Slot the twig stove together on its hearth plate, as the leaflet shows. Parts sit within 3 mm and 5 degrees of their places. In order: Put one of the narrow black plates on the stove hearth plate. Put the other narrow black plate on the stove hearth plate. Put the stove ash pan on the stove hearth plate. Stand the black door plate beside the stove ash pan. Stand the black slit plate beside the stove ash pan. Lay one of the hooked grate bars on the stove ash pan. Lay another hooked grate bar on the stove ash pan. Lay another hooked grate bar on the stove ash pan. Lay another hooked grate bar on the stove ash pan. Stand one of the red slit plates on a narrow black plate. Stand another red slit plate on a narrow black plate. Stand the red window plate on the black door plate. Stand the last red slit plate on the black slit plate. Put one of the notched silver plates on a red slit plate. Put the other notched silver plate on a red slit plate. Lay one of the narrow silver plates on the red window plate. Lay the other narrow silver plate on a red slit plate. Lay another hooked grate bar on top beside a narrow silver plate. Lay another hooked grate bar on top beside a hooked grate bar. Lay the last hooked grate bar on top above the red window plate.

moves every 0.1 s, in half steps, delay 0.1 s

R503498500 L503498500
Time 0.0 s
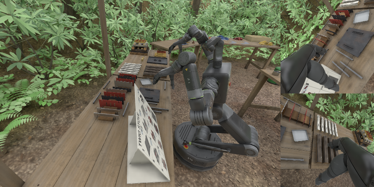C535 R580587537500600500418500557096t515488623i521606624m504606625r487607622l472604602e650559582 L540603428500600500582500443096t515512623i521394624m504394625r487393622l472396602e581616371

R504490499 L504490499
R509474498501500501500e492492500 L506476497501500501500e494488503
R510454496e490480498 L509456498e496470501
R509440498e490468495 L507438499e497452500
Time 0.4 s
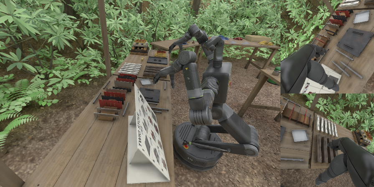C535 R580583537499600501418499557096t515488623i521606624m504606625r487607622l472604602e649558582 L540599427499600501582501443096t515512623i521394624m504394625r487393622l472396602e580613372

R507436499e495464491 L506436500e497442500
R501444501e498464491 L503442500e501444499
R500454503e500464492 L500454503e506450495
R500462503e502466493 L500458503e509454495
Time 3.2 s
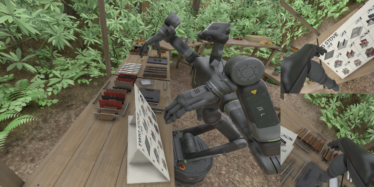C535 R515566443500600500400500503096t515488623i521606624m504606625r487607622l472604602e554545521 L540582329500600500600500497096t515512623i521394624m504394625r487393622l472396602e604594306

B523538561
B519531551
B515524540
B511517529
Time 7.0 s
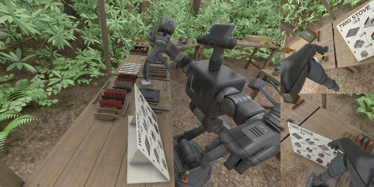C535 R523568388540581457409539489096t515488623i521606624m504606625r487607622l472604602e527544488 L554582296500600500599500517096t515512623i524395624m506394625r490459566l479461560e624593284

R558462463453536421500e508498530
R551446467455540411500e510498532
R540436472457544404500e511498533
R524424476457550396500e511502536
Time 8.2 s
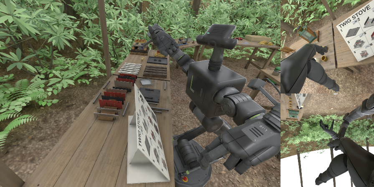C535 R513527381460458418562554443096t515488623i521606624m504606625r487607622l472604602e534544508 L554582296500600500599500517096t515512623i524395624m506394625r490459566l479461560e624593284

R340494607450566370500
R338510631446570381500
R337524656446574390500e523516546
R350538679448578401500
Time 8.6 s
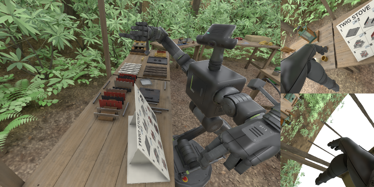C535 R476530407407502463535472411096t515488623i521606624m504606625r487607622l472604602e539547519 L554582296500600500599500517096t515512623i524395624m506394625r490459566l479461560e624593284

R364552699452580408500
R392564708456578416500
R420574710460574420500
R450582701466568423500
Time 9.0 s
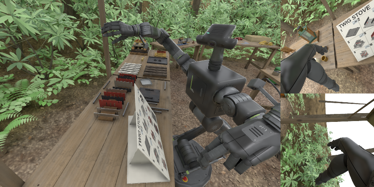C535 R455542442411546499472446421096t515488623i521606624m504606625r487607622l472604602e543550526 L554582296500600500599500517096t515512623i524395624m506394625r490459566l479461560e624593284

R478582682471560429500
R500584664474552432500e527522535
R518580643475544436500e527520532
R532572619477534442500e526518528
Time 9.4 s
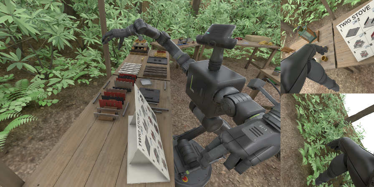C535 R453560477446583514423458452096t515488623i521606624m504606625r487607622l472604602e548556534 L554582296500600500599500517096t515512623i524395624m506394625r490459566l479461560e624594284

R540566598480528445500e521518524
R544556579481522452500
R544546560484518458500
R540534547485512465500
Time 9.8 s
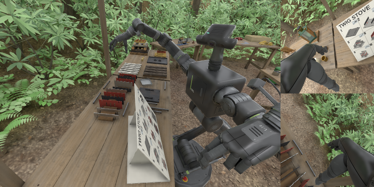C535 R462573494480598508406483471096t515488623i521606624m504606625r487607622l472604602e553560540 L554582296500600500599500517096t515512623i524395624m506394625r490459566l479461560e624594284

R534526537487508471500
R526518525491506478500
R518512516495504486500
R510506508
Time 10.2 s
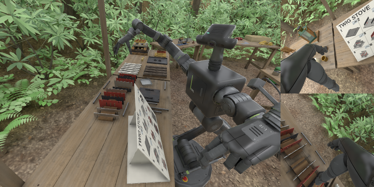C535 R469578501498600501403498478096t515488623i521606624m504606625r487607622l472604602e554563542 L554582296500600500599500517096t515512623i524395624m506394625r490459566l479461560e624594284

hold
R500500500500500500500
hold
hold
R505522523501486501500t500505501i500495501m500495500r500495500l500497502 Lt500495501i500508501m500505500
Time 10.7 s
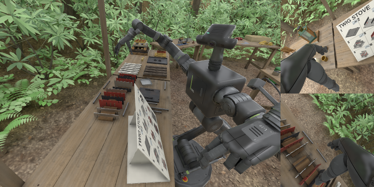C535 R470579501500600500402500478096t515488623i521606624m504606625r487607622l472604602e555563542 L554582296500600500599500517096t515512623i524395624m506394625r490459566l479461560e624594284

R509548549506470503500t500510501i500490501m500489500r500489500l500492504 Lt500490501i500514501m500511500
R512578576507454505500t500511501i500488501m500488500r500488500l500491504e538560539 Lt500489501i500514500m500512500
R513588588508446506500t500512500i500488500m500488500r500488500l501492504 Lt500487500i500510500m500512500
R515598597507442507500t500512500i500489500m500488500r500488500l501494503 Lt500495500m500505500
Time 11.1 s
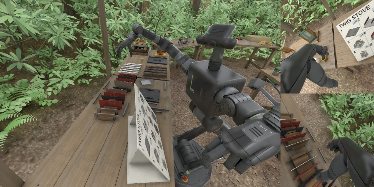C535 R471589511498600503409499458081t515499624i521594626m504595625r488595622l472596606e558570547 L554582296500600500599500517080t515502624i524410625m506405625r490459566l479461560e624594284

R517598596505442509500t500512500i500489500m500488500r500488500l500491503 Lt500495500m500505500
R517600596507440510500t500513500i500489500m500488500r500488500l500490502 Lt500496500i500502500m500501500
R515600594507440510500t500512500i500488500m500488500r500488500l500489500 Lt500490500i500504500m500504500r500500499l500500499
R515600594507440510500t500510500i500488500m500488500r500488500 Lt500498500i500501500m501501500r500501500l501500500
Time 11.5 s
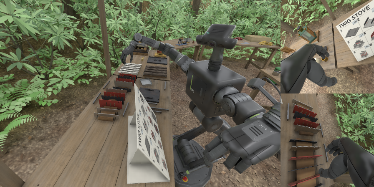C535 R474610532489599505436497423047t515516624i521578626m504578625r488578622l473582611e566584553 L554582296500600500599500517066t515493624i524414625m506411625r490459566l479461559e624594284

R515600594504440510500t500509500i500489500m500489500r500489500l499497498 Li500499500m501502500
R514598593502442511500t500508500i500494500m500495500r500495500l499494499 Lr500500501l500500501
R513592586502446511500t500503500i500497500m500496500r500497500l500495500 Lm500501500
R509574567502458509500t500503500i500499500l500495500 Li500499500
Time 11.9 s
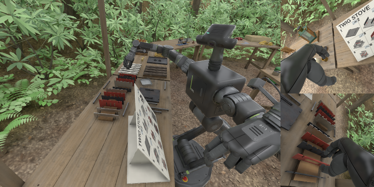C535 R476627547482598501465494407029t515525624i521568626m504569625r488569622l472576609e564586552 L554582297500600500599500517065t515493624i524414625m507413625r490460566l479461560e624594284

R507558550501468507500t500503499i500497499m500498499l500495500
R503530527501482504500t500501500i500499500m500499500l500498500
R502512511t500501500l500497500
hold
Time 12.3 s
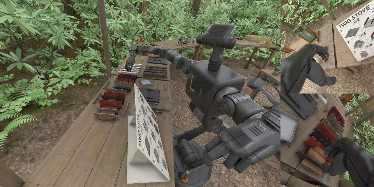C535 R477637556478598497484494402025t515526624i521566625m504567625r488568622l472571609e556587549 L554582297500600500599500517066t515493624i524413625m507413625r490460566l479461560e624594284

hold
hold
hold
R499510499t500502500i500496500m500497500r500497500l500497500
R497524500501500499500t500504500i500494500m500495500r500495500l500495500
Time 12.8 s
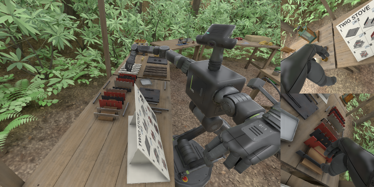C535 R478637556478598498483494402024t515527624i521566626m504566625r488568622l472569609e556587549 L554582296500600500599500517066t515493624i524413625m507413625r490460566l479461560e624594284

R499540501t500504500i500494500m500495500r500495500l500495500
R499546501t500504500i500494500m500495500r500495500l501495500
R501550499t500504500i500494500m500495500r500495500l501495500
R500550497t500504500i500494500m500495500r500495500l500495500
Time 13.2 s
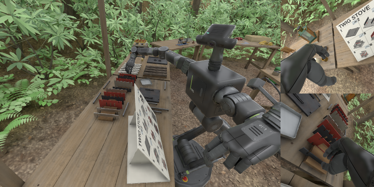C535 R477645556479598498483495402013t515532624i521559626m504560626r488561622l472563609e555589548 L554582296500600500599500517066t515493624i524413625m507413625r490460566l479461560e624594284

R500540497t500504500i500493500m500494500r500495500l500495500
R499524499t500504500i500494500m500494500r500495500l500495500
R500510500t500504500m500494500r500494500l500495500
Rt500505500r500495500l500495500
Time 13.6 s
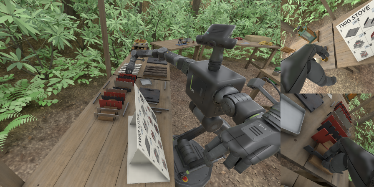C535 R477652556479598498484495402002t515536624i521553626m504553626r488555622l472557609e554591548 L554582296500600500599500517066t515493624i524413625m507413625r490460566l479461560e624594284

Rt500501499i500495498m500499499r500495500l500495500
Rt501514495i499489496m500496497r500495500l500495500
Rt503527487i498483492m501492495r501496498
Rt504535481i497479490m501491495r501494497
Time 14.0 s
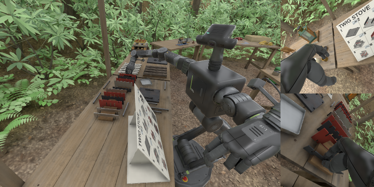C535 R477653556479598498484495401000t515538624i522550626m504551625r487550623l472550609e554591548 L554582296500600500599500517066t515493624i524413625m507413625r490460566l479461560e624594284

R501498504r501494497
R503494503t504535482i496479490m500491496r501495497
R503484503t504534482i496478489r501494497
R503470503
R501446501
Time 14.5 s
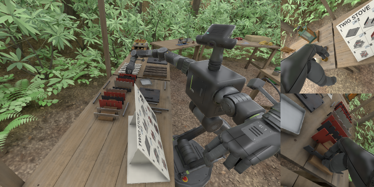C535 R477652556479598498484495401000t516539624i522550626m504551625r487550622l472549609e554591548 L554582296500600500599500517066t515493624i524413625m507413625r490460566l479461560e624594284

R501424501
R500416500
R500424497
R500452497
